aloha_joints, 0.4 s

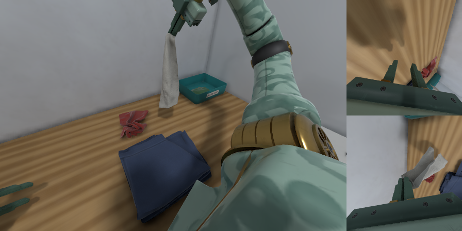R joints 143 78 -82 99 -132 123 71, 491 -474 1202, 63 -3 -78, -78 5 -63, 3. L joints 96 48 -95 98 -94 48 59, 587 130 852, 27 -60 -76, 39 -65 65, 35. Torso joints 219. Base. Head -52 42. Camera 171 -66 1259, 46 -59 -67, -79 -61 0
[1.668, 0.845, -1.653, 1.716, -1.646, 0.841, 1.034, 0.32, 2.493, 1.370, -1.428, 1.731, -2.312, 2.140, 1.239, 0.03, 0.219, 0.000, 0.000, 0.000, -0.909, 0.732]

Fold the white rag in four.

[1.668, 0.845, -1.653, 1.715, -1.645, 0.842, 1.032, 0.32, 2.607, 1.201, -1.401, 1.703, -2.313, 2.222, 1.335, 0.05, 0.219, 0.000, 0.000, 0.000, -0.907, 0.732]
